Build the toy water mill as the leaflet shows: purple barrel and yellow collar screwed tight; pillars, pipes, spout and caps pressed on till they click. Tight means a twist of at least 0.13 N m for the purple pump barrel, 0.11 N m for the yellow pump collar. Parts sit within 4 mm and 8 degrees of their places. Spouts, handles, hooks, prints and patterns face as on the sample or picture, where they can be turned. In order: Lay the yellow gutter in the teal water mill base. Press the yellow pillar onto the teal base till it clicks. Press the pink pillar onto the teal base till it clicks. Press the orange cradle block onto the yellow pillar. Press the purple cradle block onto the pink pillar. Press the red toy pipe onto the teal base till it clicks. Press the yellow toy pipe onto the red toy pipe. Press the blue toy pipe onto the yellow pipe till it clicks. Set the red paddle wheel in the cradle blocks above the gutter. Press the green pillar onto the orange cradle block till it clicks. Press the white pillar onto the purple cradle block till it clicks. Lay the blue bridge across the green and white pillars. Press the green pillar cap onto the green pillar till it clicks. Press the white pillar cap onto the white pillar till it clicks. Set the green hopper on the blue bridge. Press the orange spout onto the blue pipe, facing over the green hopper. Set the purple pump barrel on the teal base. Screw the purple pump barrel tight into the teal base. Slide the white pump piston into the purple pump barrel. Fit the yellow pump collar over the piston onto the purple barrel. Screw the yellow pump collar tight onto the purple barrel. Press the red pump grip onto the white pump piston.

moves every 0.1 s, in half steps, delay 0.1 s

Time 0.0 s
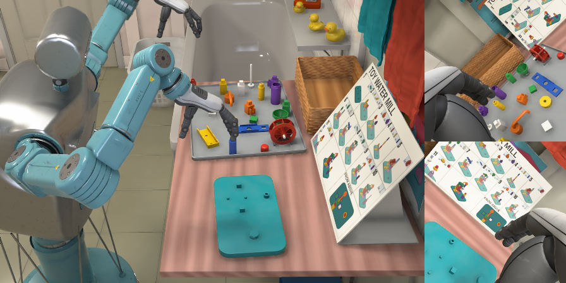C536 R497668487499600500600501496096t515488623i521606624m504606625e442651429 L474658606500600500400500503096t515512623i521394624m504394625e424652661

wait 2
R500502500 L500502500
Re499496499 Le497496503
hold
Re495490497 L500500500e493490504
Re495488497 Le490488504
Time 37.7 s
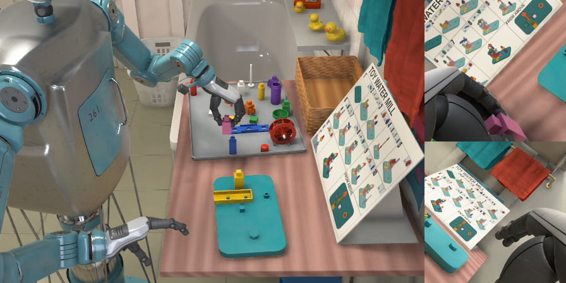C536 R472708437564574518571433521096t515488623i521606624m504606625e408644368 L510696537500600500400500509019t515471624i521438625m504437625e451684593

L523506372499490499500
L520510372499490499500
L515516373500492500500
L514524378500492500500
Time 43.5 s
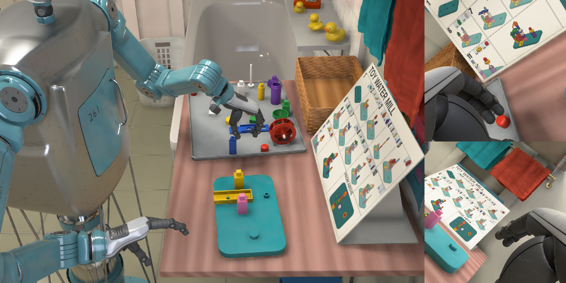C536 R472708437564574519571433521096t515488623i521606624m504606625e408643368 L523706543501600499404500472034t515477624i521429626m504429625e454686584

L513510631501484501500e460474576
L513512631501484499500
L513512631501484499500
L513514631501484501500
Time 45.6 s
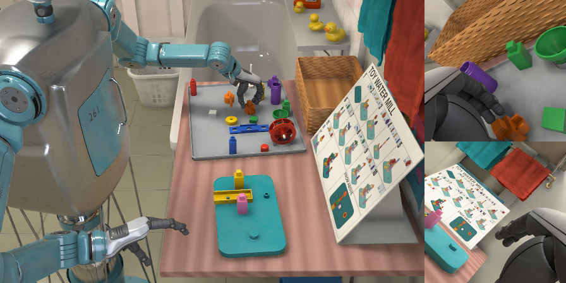C536 R472708437564574519571433521096t515488623i521606624m504606625e408643368 L529722606499600500414500449034t515477624i521429626m504429625e437675611

hold
L500500500
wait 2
Lt500495500i500506500m500505500
hold
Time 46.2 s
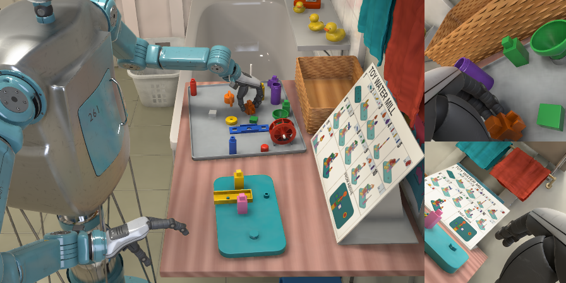C536 R472708437564574518571433521096t515488623i521606624m504606625e408643368 L529724606500600500414500449033t515477624i521429626m504429625e436676610

Lt500495500i500506500m500505500
Lt500496500i500506500m500505500
Lt500496500i500506500m500505500
Lt501500500i500502500m500501500
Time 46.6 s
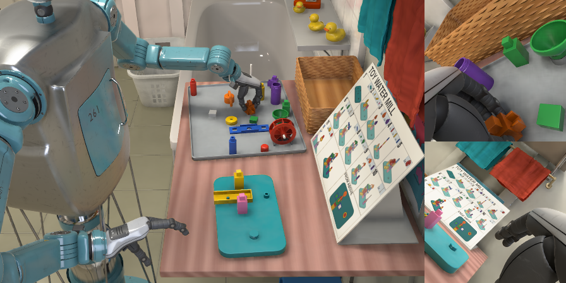C536 R472708437564574518571433521096t515488623i521606624m504606625e408643368 L529724606500600500414500449023t515473624i521435626m504435626e436676610

Lt501489497i500507497m500503498
Lt502479493i499513495m501505497
Lt503472489i499518493m501508496
Lt503473490
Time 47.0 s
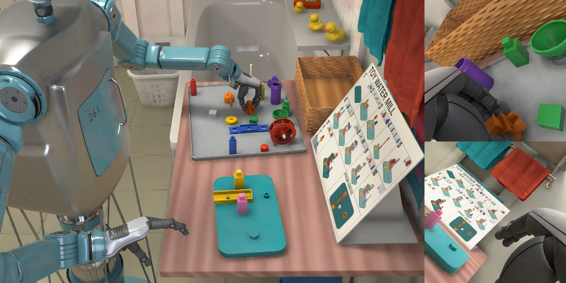C536 R472708437564574519571433521096t515488623i521606624m504606625e408643368 L529724606500600500414500449020t515472624i521437625m504437625e436676610

L500486497i499518493m500509496
L499462493m500509497
L496442469499504499500
L490438426500512500500
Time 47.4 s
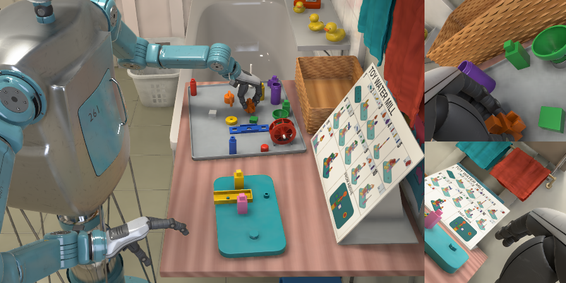C536 R472708437564574519571433521096t515488623i521606624m504606625e408643368 L529721605500600500414500449019t515471624i521437625m504437625e437675611

L485444390500516500500
L484456372500518500500e530516476
L483466367499518501500
L483474367499518501500
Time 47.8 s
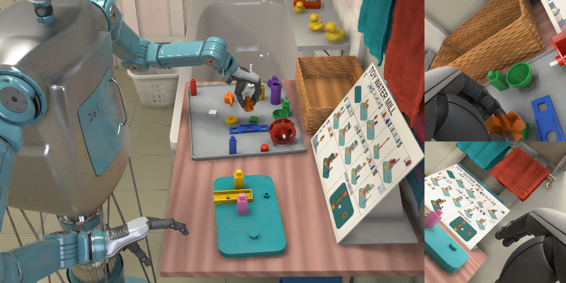C536 R472708437564574518571433521096t515488623i521606624m504606625e408644368 L526708581500600501409501460019t515471624i521437625m504437625e442678607

L483478367500520500500
L482480366500520500500
L482482366499520501500
L483486365499520501500
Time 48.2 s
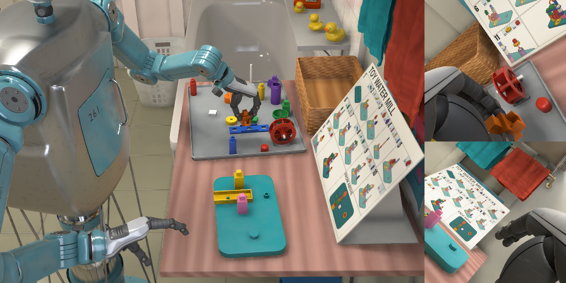C536 R472708437564574518571433521096t515488623i521606624m504606625e408644368 L522704557500600501404501471019t515471624i521437625m504437625e449682597

L483488365500520500500
L482492366500520500500e542512414
L483498373499518501500e533506420
L485506384499516501500e524504425
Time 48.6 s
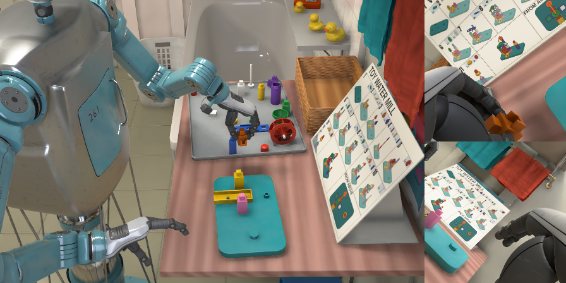C536 R472708437564574518571433521096t515488623i521606624m504606625e408644368 L518702525500600501401500487019t515471624i521437625m504437625e460687574

L488512409499512501500
L492520440499510499500
L496518469
L498512489
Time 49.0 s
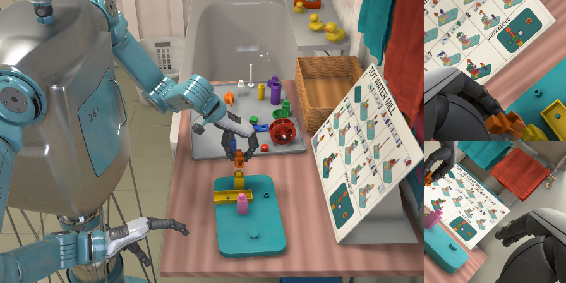C536 R472708437564574519571433521096t515488623i521606624m504606625e408644368 L516704508500600501400500494019t515471624i521437625m504437625e462687566

hold
L500500500
hold
hold
L500504500500502500500
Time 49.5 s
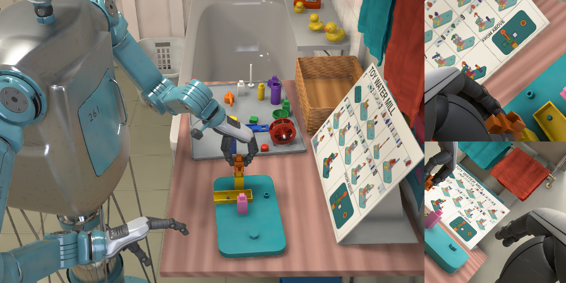C536 R472708437564574519571433521096t515488623i521606624m504606625e408644368 L516705507500600500400500495019t515471624i521437625m504437625e461688565

L500508500
L499510501500502500500
L500508500
L500506500
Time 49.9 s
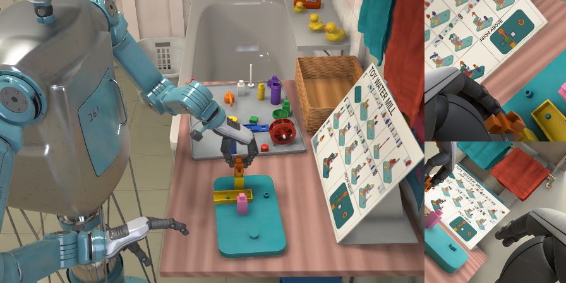C536 R472708437564574518571433521096t515488623i521606624m504606625e408644368 L516707507500600500400500497019t515471624i521437625m504437625e460688566

L500506500t502474490
hold
hold
hold
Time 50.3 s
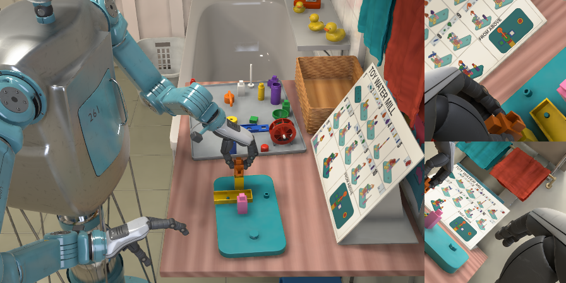C536 R472708437564574518571433521096t515488623i521606624m504606625e408644368 L516708507500600500400500496019t515471624i521437625m504437625e460688566

L500506500
L500516500
L500522500
L499524501501500501500
L499528501503500503500
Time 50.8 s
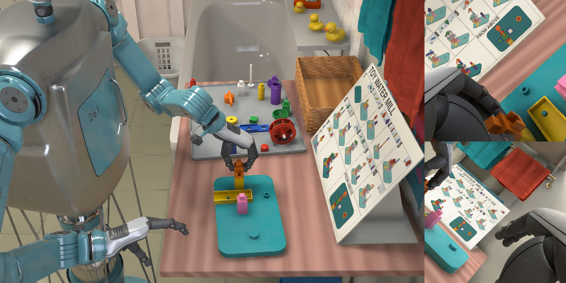C536 R472708437564574519571433521096t515488623i521606624m504606625e408643368 L516710507501600500400501497019t515471624i520437625m504437625e459689567

L499536501504500504500
L499538501
L497534503
L497518503500500503500
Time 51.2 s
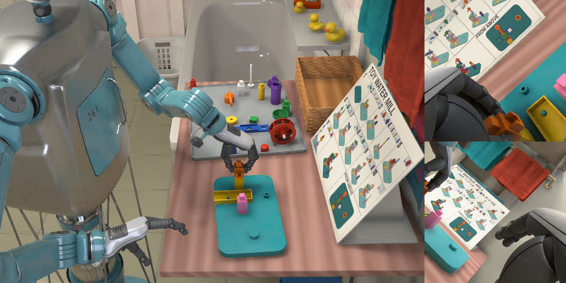C536 R472708437564574518571433521096t515488623i521606624m504606625e408644368 L516711507501600501400501496019t514471623i520439625m504438624e459689566

L497502503499500501500
L499500501
L499502501
hold
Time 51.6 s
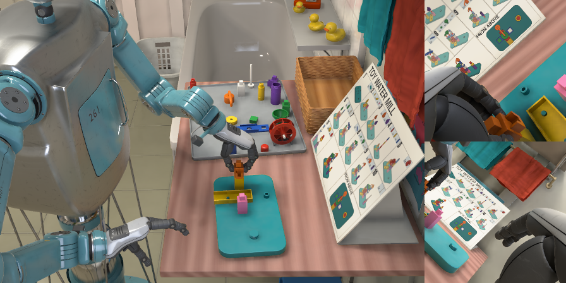C536 R472708437564574519571433521096t515488623i521606624m504606625e408644368 L516711507500600500400500496019t514471624i520438625m504437625e459689566

hold
Lt502480494i500514496m500507498
Lt501493499i500505499m500502500
Lt500501500i500499500m500499500
L499502501t500501500
L499500501t500502499i500498499m500498499
L500494500t500502500i500498500m500498500
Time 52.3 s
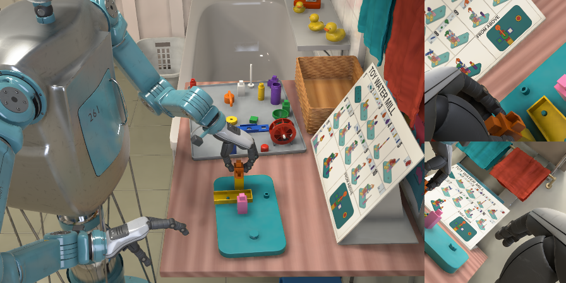C536 R472708437564574518571433521096t515488623i521606624m504606625e408643368 L516710507500600500400500496022t515473624i521436625m504436625e459689566

L500476500t500505500i500494500m500494500
L501454504t500504500
L508438533500492500500t500502500
L519436566500484500500e526482525
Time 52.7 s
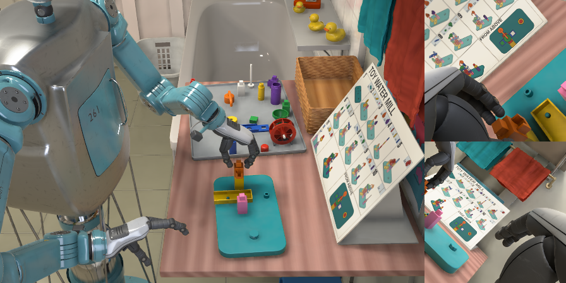C536 R472708437564574519571433521096t515488623i521606624m504606625e408643368 L516704508500600500400500496033t514477624i521430625m504430625e461688566

L529454598500476500500t501500501
L533478618501472501500
L533494626501470501500
L534500625500470500500
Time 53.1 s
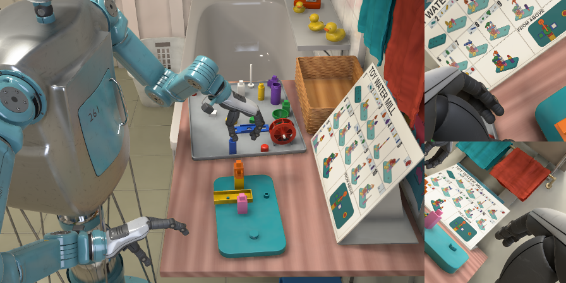C536 R472708437564574519571433521096t515488623i521606624m504606625e408643368 L522696529500600500402500478033t515477624i521429625m504429625e462685577

L534502625500470500500e484486566
L536504627501470499500
L536506627501470499500
L534508625500470500500
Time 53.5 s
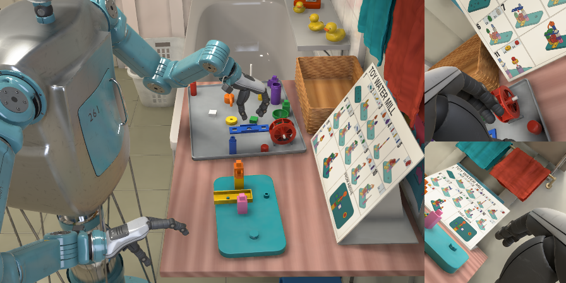C536 R472708437564574519571433521096t515488623i521606624m504606625e408643368 L528696553500600500408500460033t515477625i521429625m504429625e459683587

L534508625501470501500
L534510625503470500500
L534512625501470499500e495480537
L534512625501470499500e500478533
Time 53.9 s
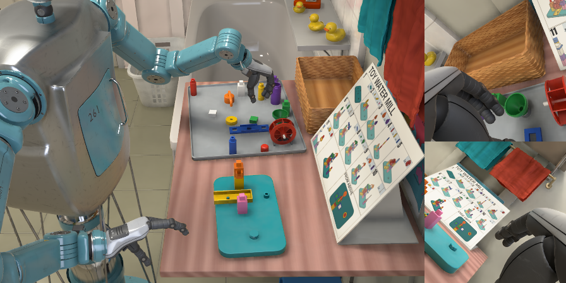C536 R472708437564574519571433521096t515488623i521606624m504606625e408643368 L536698579499600500419499441033t515477625i521429625m504429625e457679596

L534512625501470499500e507478526
L534514625501472499500e512478519
L534518622501472499500e519476515
L536518624501470499500
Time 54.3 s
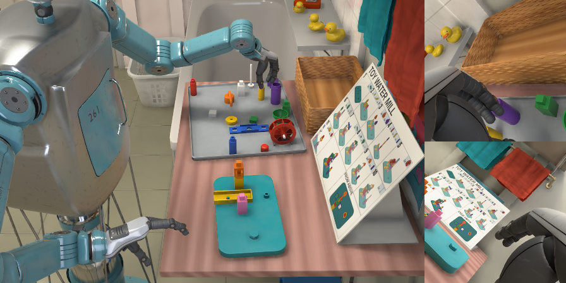C536 R472708437564574519571433521096t515488623i521606624m504606625e408644368 L543701606500600500434499425033t515477625i521429625m504429625e458675602

L534522622501470499500
L533524621501472499500
L531528607501474499500
L526530589501478499500
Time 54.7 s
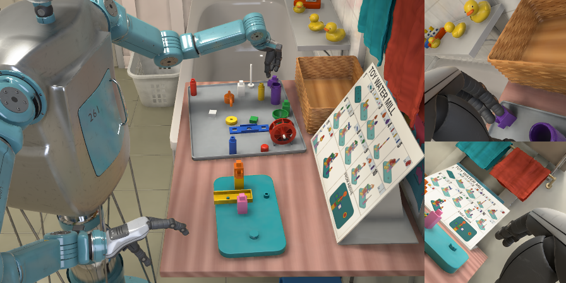C536 R472708437564574518571433521096t515488623i521606624m504606625e408644368 L550705632500600499451499413033t515477625i521429625m504429625e465668603

L519530561503486500500
L511528536503492500500
L506518513
L503508503
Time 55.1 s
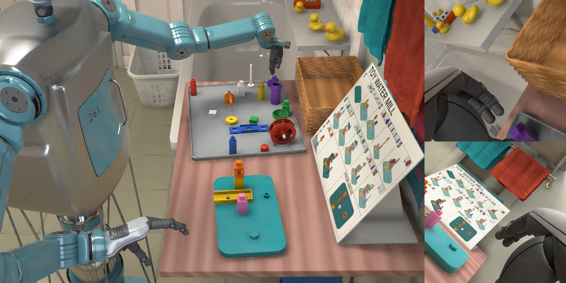C536 R472708437564574518571433521096t515488623i521606624m504606625e408644368 L553711646499600499462499407033t515477625i521429625m504429625e474661601

hold
L501500499
hold
L501508499
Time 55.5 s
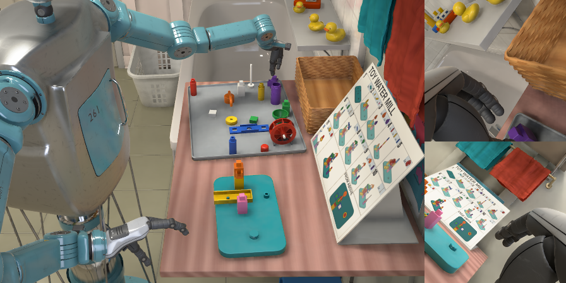C536 R472708437564574519571433521096t515488623i521606624m504606625e408644368 L554712647500600500462500407033t515477625i521429625m504429625e475661601

L501526501
L501540501
L500544500
L500540500
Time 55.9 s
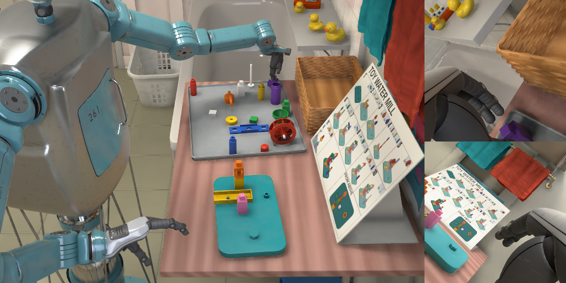C536 R472708437564574519571433521096t515488623i521606624m504606625e408644368 L554718647500600500462500407033t515477625i521429625m504429625e476661599

L501534499
L500522500
hold
hold
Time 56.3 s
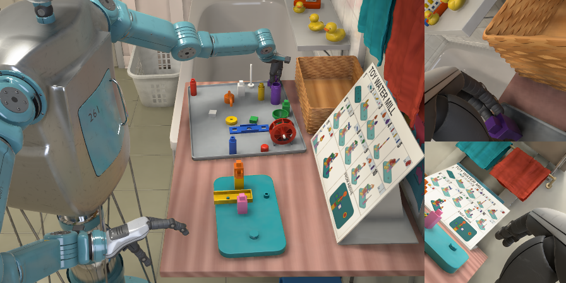C536 R472708437564574519571433521096t515488623i521606624m504606625e408644368 L554724647500600500462500407033t515477625i521429625m504429625e478660597

hold
Lt500494500i500505500m500505500
hold
Li500505500m500505500
Lt500495500i500505500m500505500
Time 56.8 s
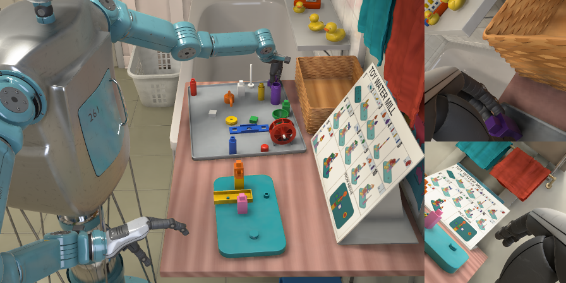C536 R472708437564574518571433521096t515488623i521606624m504606625e408644368 L554724647500600500462500407024t515473625i521433625m504433625e478660597

Lt500498500i500505500m500505500
Li500501500m500501500
Lt501488497i500506498m500502499
Lt502478492i500512495m500505497
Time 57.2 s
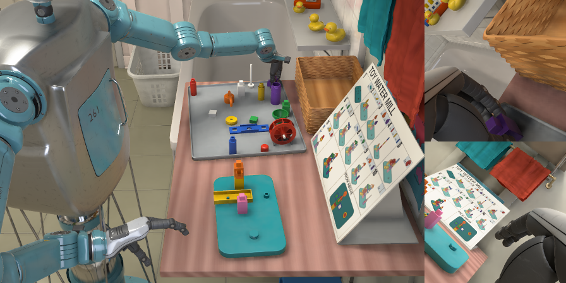C536 R472708437564574519571433521096t515488623i521606624m504606625e408644368 L554724647500600500462500407022t515473625i521436626m504436626e478660597

Lt503472489i499517494m501508496
Lt502474490i499517494m501509496
L501486499t502474490i499518493m501510496
L502462496
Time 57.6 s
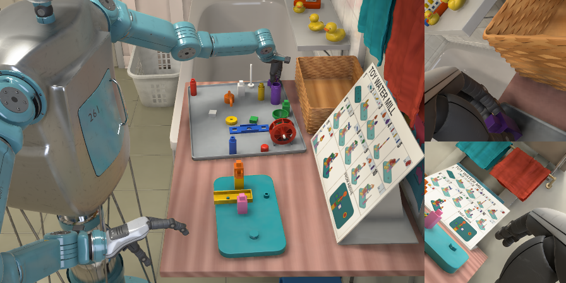C536 R472708437564574519571433521096t515488623i521606624m504606625e408644368 L554724647500600500462500407019t516469624i521436625m504436625e478660597

L502434482500504500500
L505410455500508500500
L508404425500514500500
L510414403499518501500e489512502
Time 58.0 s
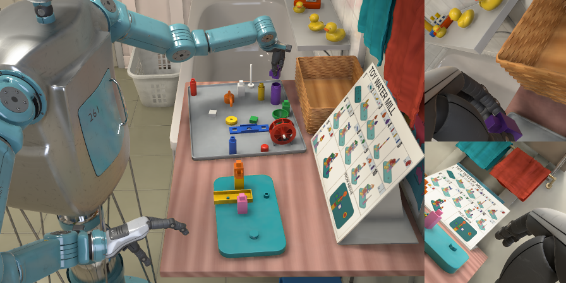C536 R472708437564574518571433521096t515488623i521606624m504606625e408644368 L555709640500600500459501409019t515470624i521436625m505436625e474663600

L510430386499520501500e498510491
L509444379499522501500
L506454371499524501500
L501462370499524501500
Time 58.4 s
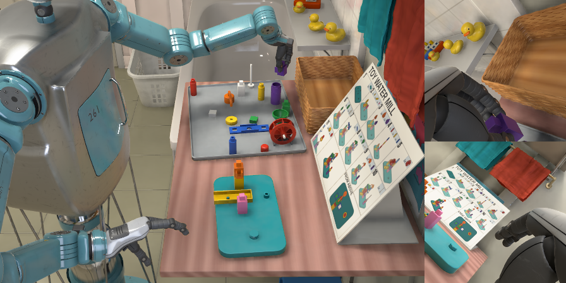C536 R472708437564574518571433521096t515488623i521606624m504606625e408643368 L557695617500600500445500416019t515470624i521436625m505436625e472666598

L499470367499526501500
L495476365499526501500
L490480366500526500500
L486484368500526500500e511514461
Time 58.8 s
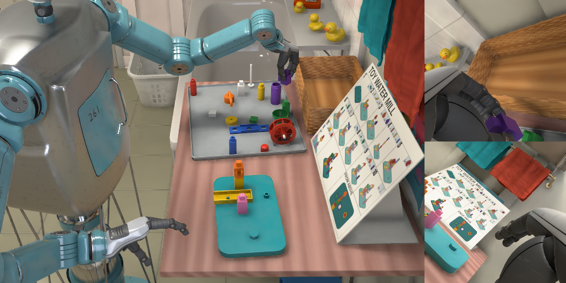C536 R472708437564574518571433521096t515488623i521606624m504606625e408644368 L556688585500600501429501429019t515470624i521436625m505436625e475670588

L480488367499526501500e511512458
L476492368499526501500e510514454
L472498370499526501500e506516449
L467502371499526501500e503516446
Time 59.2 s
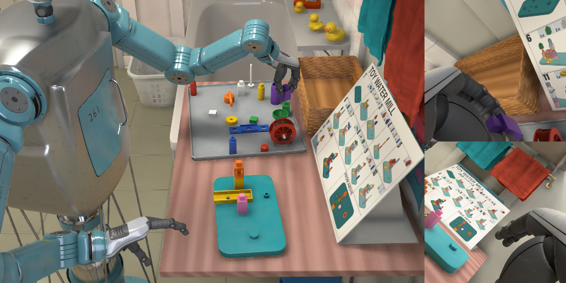C536 R472708437564574518571433521096t515488623i521606624m504606625e408644368 L552686561500600501418501442019t515470624i521436625m505436625e476673582

L463506372500526500500e500516446
L459510373500526500500e499516445
L454514374499526501500e495516443
L451516377499526501500e492516443
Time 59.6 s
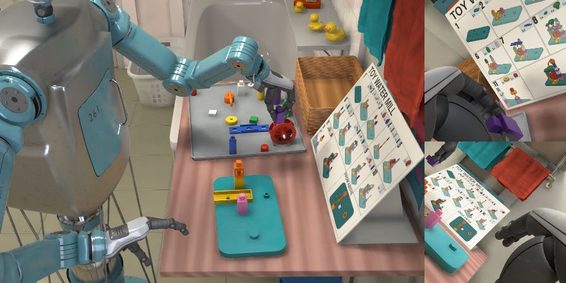C536 R472708437564574518571433521096t515488623i521606624m504606625e408644368 L544688534500600501409500459019t515470624i521436625m505436625e477676570

L447520378499526501500e487516444
L443526382500526500500e483516445
L440530385500524500500e479516446
L437536387499524501500e475516448
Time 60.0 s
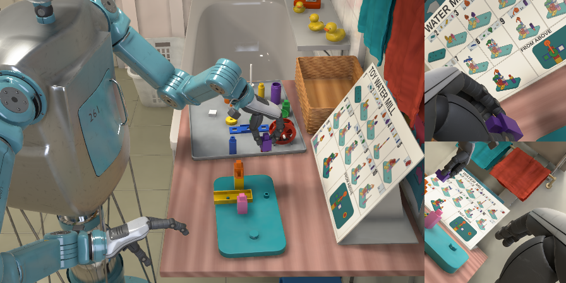C536 R472708437564574518571433521096t515488623i521606624m504606625e408644368 L532693509500600501403500477019t515470624i521436625m505436625e474679558

L440540398499522501500e474514453
L445542412500520500500
L458540433499516499500
L470536454497510500500
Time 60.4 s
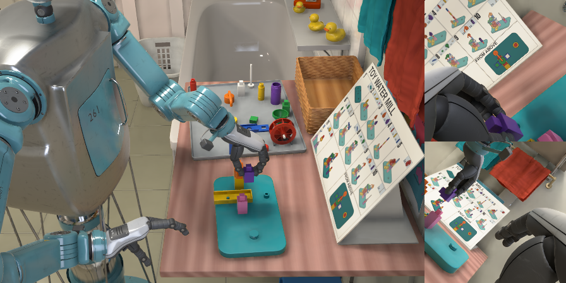C536 R472708437564574518571433521096t515488623i521606624m504606625e408643368 L520701488500600501400500492019t515470624i521436625m505436625e469682548

L484526476
R500500500 L493512490500502500500
hold
hold
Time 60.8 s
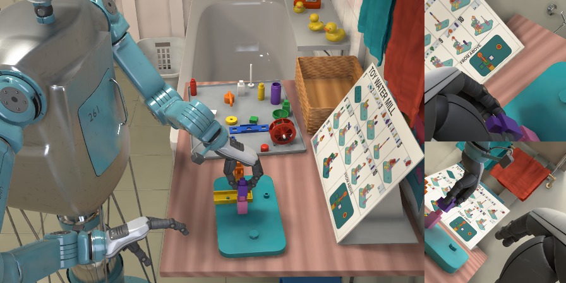C536 R472708437564574519571433521096t515488623i521606624m504606625e408644368 L517705483500600500400500495019t515470624i521436625m505436625e466684545

L501500501499500501500t504474490i500517494m499510496
hold
hold
L499502499503502497500
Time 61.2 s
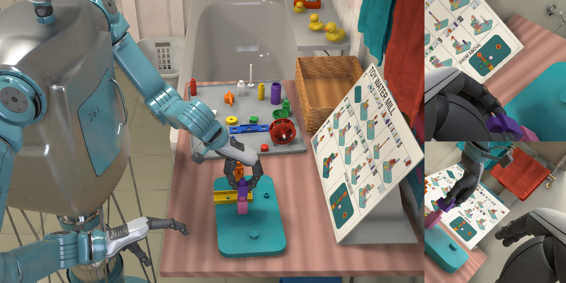C536 R472708437564574519571433521096t515488623i521606624m504606625e408643368 L517705483500600500400500495019t516470624i522436625m504436625e466684545

L497504500507504496500
L499506499
L500506500
L500506500
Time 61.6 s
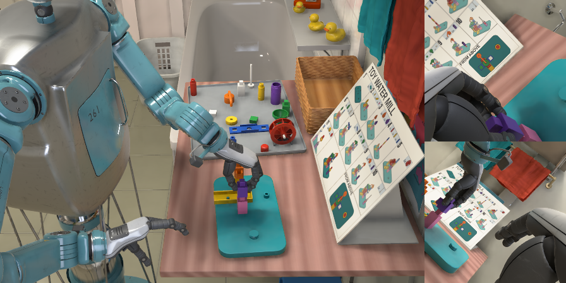C536 R472708437564574518571433521096t515488623i521606624m504606625e408643368 L517706483502600503400502497019t516470624i522436625m503436625e466684545

L500506500
hold
hold
hold
L500508500
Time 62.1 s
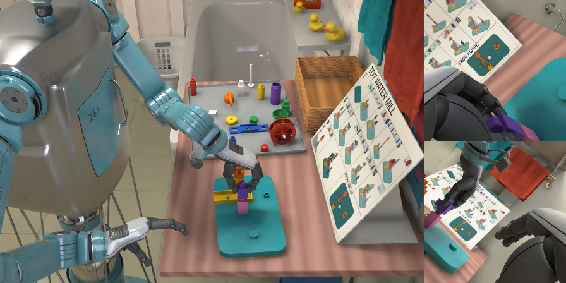C536 R472708437564574518571433521096t515488623i521606624m504606625e408643368 L517707483501600503400502497019t516470624i522436625m503436625e466684545

L500516500t502473490m501509497
L500522503503500500500
L501524501
L500530503504500502500
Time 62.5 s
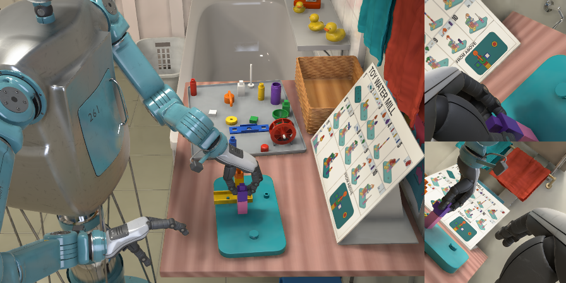C536 R472708437564574518571433521096t515488623i521606624m504606625e408643368 L517710483502600504400502497019t516470624i522437625m504436625e465684546

L501538504
L501538504504500504500
hold
L500520503500500503500
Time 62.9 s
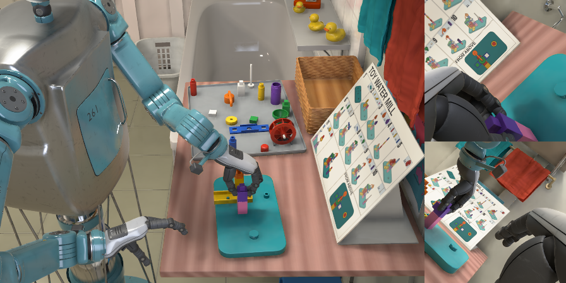C536 R471708437564574518571433521096t515488623i521606624m504606625e408643368 L517710483502600504400502497018t516470624i522437624m504437624e465684545

L498504504499500501500
L500502503
hold
hold
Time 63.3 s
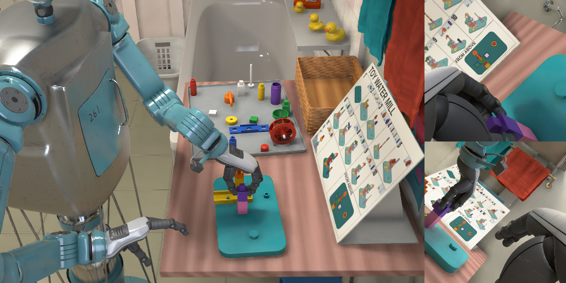C536 R472708437564574519571433521096t515488623i521606624m504606625e408644368 L517710483501600503400502497019t516470624i522437625m504437625e465685546

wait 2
Lt501486496i499509498m500504499
Lt500499500i500501500m500501500
Lt500501500i500499500m500499500
L499502501t500501500i500498500m500498500
L499500501t500501500i500498500m500498500
L500494500t500502500i500498500m500497500
L500476500t500504500i500497500m500497500e513492499
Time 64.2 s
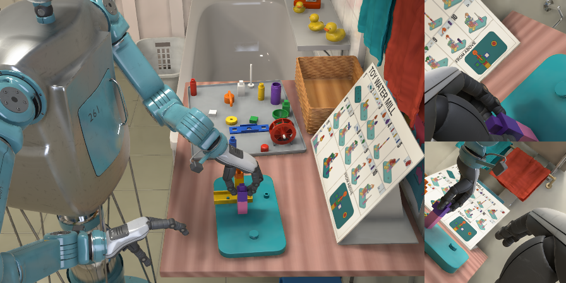C536 R472708437564574519571433521096t515488623i521606624m504606625e408643368 L517710483501600504400501497024t516473625i522434625m504434625e465685546

L501454507
L505436536500498500500t500502500i500499500
L510430569500496500500i500499500m500499500
L512448600500494500500
